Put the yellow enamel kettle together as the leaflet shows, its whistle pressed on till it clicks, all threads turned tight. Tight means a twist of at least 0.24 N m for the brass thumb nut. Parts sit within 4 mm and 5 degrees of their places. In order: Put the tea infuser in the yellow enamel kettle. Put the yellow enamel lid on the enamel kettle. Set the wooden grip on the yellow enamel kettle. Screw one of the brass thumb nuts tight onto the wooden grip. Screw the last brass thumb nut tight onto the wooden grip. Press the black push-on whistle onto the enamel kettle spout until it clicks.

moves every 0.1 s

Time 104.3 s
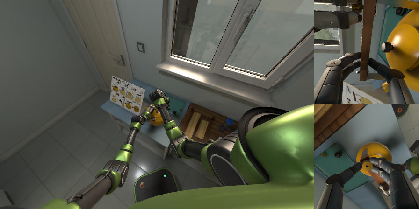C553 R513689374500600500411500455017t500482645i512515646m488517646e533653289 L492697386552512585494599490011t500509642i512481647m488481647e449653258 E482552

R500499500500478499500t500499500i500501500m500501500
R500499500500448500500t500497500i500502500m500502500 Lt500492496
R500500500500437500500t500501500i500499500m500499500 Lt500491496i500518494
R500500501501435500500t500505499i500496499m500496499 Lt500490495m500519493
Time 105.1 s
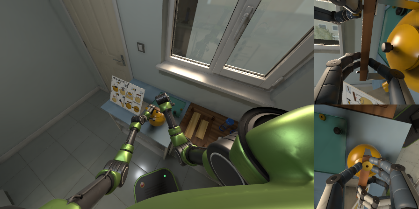C553 R513689374501600500473500404016t500483645i512515646m488516646e538656280 L491697386552512585494599490011t500509642i512481647m488481647e449653258 E482552

R500499499501564500500i500498500
R501500499500566500500t500506498i500497499
R501499500500559499500t500505498i500498499
R501499500500521499500t500502499i500499499m500499499
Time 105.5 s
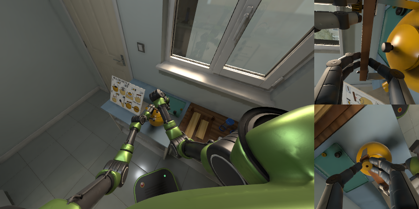C553 R513688374500600500411500455016t500482645i512515646m488516647e533653289 L492697386552512585494599490011t500509642i512481647m488481647e449653258 E482552

R500500500500478499500t500499500i500501500m500501500
R500500500500448500500t500497500i500502500m500502500
R500499500500437500500t500501500i500501500m500499500
R500499501500435500500t500505499i500498500m500496499
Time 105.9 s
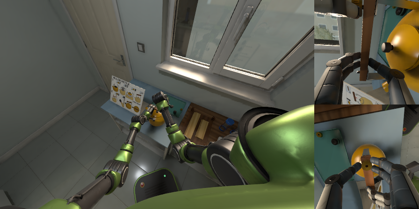C553 R513688374501600499443500418020t500480645i512517646m488517647e536655283 L492697386552512585494599490011t500509642i512481647m488481647e449653258 E482552

R500500501501438500500t500509498i500494499m500494498
R500500501502457500500t500509497i500494498m500494498
Ri500494498m500494498
R500500500t500506498i500495498
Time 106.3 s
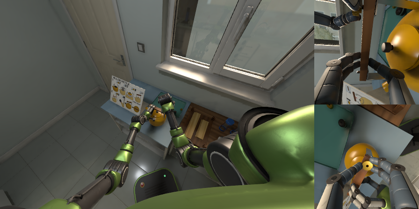C553 R513688374501600501497501400015t500483645i512515646m488515646e540657278 L492697386552512585494599490011t500509642i512481647m488481647e449653258 E482552

Rt500504499i500496499m500496499
hold
hold
Rt500504499i500497499
hold
Rt500503499
Rm500497499
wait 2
R501501500499522500500
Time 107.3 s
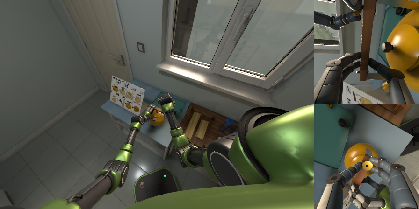C553 R513688374501600501496501400016t500483645i512515646m488515646e540657278 L492697386552512585494599490011t500509642i512481647m488481647e449653258 E482552

R501501499499545500500
R501501500500561500500
R501501500500565500500
R501501500500566499500t500505498i500497499m500496499
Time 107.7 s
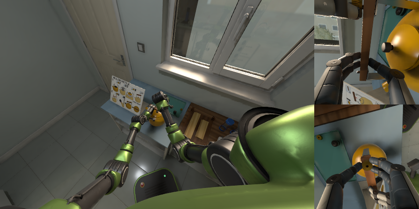C553 R513689374500600499431500428015t500482645i512515646m488515646e536655284 L492697386552512585494599490011t500509642i512481647m488481647e449653258 E482552

R501500499500558499500
R501500500500520499500t500501500i500499500m500499500
R501500500500477499500t500499500i500501500m500501500
R500500500500447500500t500497500i500502500m500502500
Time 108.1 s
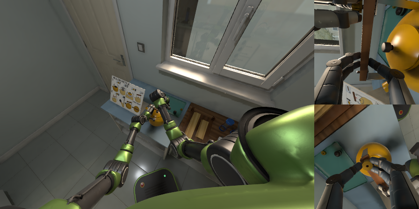C553 R514689374501600499416500446016t500482645i512516646m488516646e533653288 L492697386552512585494599490011t500509642i512481647m488481647e449653257 E482552

R500501500500436500500t500501500i500500501m500500501
R500500501501434500500i500499500m500498500
R499499502502441500500t500506499i500496499m500495499
R499499501502479501500t500509497i500494498m500493498
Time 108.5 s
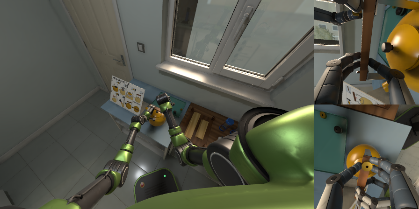C553 R513689374501600499483500401016t500482645i512515646m488516647e538656280 L492697386552512585494599490011t500509642i512481647m488481647e449653258 E482552

R500499500501522501500m500494498
R501499500501552501500t500506498i500496499m500495498
R501499500501563500500t500504499i500499500m500496499
R501499500500565499500
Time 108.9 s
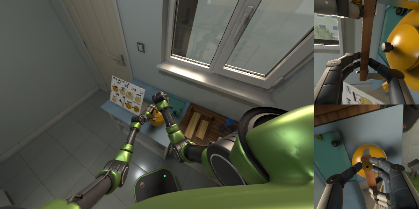C553 R514689374500600500431500428016t500483645i512515646m488516647e536655284 L492697386552512585494599490011t500509642i512481647m488481647e449653258 E482552

R500499500500558499500t500503499m500497499
R500499500500520499500t500501500i500499500m500499500
R500499500500477499500t500499500i500500499m500501500
R500499500500447500500t500498500i500502500m500502500
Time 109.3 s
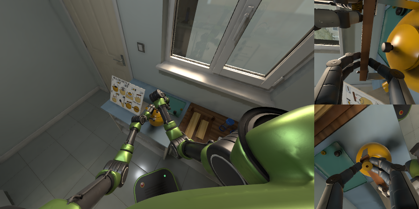C553 R514689374501600499421500438018t500481645i512516646m488517647e533653288 L492697386552512585494599490011t500509642i512481647m488481647e449653257 E482552

R500500500500437500500t500501500i500498500m500499500
R500500501501434500500i500498500
R499500501501441500500t500503499i500499500m500497499
R499499501502480501500t500506498i500497499m500495498
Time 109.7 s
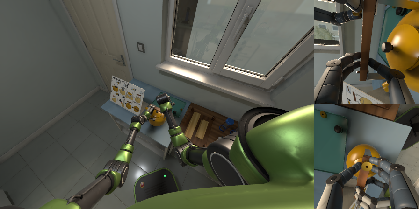C553 R513689374502600499478500402017t500481646i512515647m488516647e538657280 L492697386552512585494599490011t500509642i512481647m488481647e449653258 E482552

R500499500501523501500t500506498m500495498
R501500500501552501500t500504499i500498499m500497499
R501499500500563500500t500503499
R501499500500566499500
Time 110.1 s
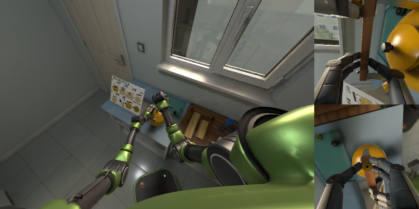C553 R514689374500600500431500428016t500482645i512515646m488516647e536655284 L492697386552512585494599490011t500509642i512481647m488481647e449653258 E482552

R501499500500559499500t500502499m500497499
R500499500500520499500t500501500i500499500m500499500
R500499500500477499500t500499500i500501500m500501500
R500499500500447500500t500497500i500502500m500502500
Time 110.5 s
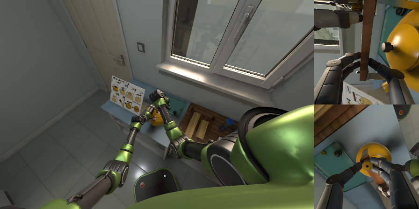C553 R514689374501600499421500438018t500481645i512516647m488517647e533653288 L492697386552512585494599490011t500509642i512481647m488481647e449653257 E482552

R500500500500437500500t500501500i500498500m500499500
R500500501501434500500t500501500i500499500m500498499
R499500501501441500500t500505499i500497499m500495499
R500499501501479501500t500508497i500495498m500494498
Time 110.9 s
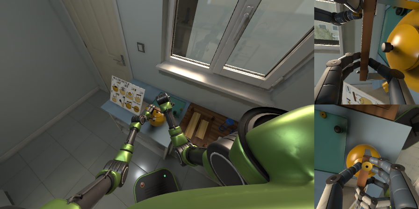C553 R513689374502600499484500401016t500482645i512515646m488516647e538657280 L492697386552512585494599490011t500509642i512481647m488481647e449653258 E482552

R500499500501523501500t500508497i500494498m500493498
R501500500501552500500
R500499500501563500500t500505498i500497499m500495498
R501499500500566500500t500504499i500498500m500496499
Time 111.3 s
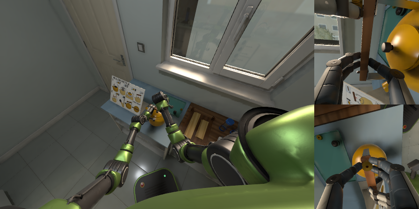C553 R513689374500600500431500428015t500483645i512514646m488516647e536655284 L492697386552512585494599490011t500509642i512481647m488481647e449653258 E482552

R501499500500559499500t500503499m500497499
R501499500500520499500t500501500i500499500m500499500
R500499500500477499500t500499500i500500499m500500499
R500500500500447500500t500498500i500501499m500501500
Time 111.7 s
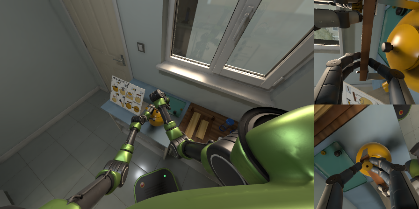C553 R514689374501600500416500446017t500482645i512515647m488516647e533653288 L492697386552512585494599490011t500509642i512481647m488481647e449653257 E482552

R500500500500437500500t500501500i500501500m500499500
R500500501501434500500t500501500m500499500
R499499501501441500500t500504499i500497500m500496499
R499499501501480500500t500507498i500494499m500494498
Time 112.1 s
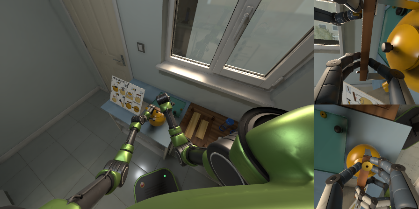C553 R513689374501600499483500401017t500482645i512515646m488516647e538657280 L492697386552512585494599490011t500509642i512481647m488481647e449653258 E482552

R500500500501523500500t500508497i500493498m500494498
R501500500501552501500i500495498
R501500500501563500500t500505498
R501499499500565500500i500497499
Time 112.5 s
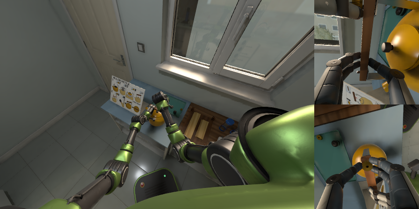C553 R514689374500600500431500428015t500483645i512514646m488516646e536655284 L492697386552512585494599490011t500509642i512481647m488481647e449653258 E482552

R501499499500558499500t500504499m500496499
R501499500500520499500t500502500i500499500m500499500
R500499501500477499500t500499500i500501500m500501500
R500500500500448500500t500498500i500502500m500502500
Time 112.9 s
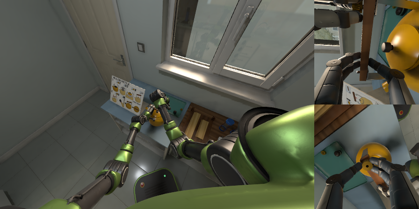C553 R514689374501600499421500438017t500482645i512516647m488516647e533653288 L492697386552512585494599490011t500509642i512481647m488481647e449653257 E482552

R500500500500437500500t500501500i500498500m500499500
R500500500501434500500t500500501i500499500
R499499501501441500500t500504499i500497499m500495499
R499499501502480500500t500508497i500495498m500494498
